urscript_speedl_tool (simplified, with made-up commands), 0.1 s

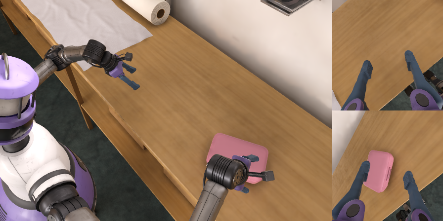R 252 782 345, 53 79 32, -32 53 -79, 84. L -132 834 793, 60 79 13, 21 0 -98, 82. Camera 970, 0 80 60, 100 0 0

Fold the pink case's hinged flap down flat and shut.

halt
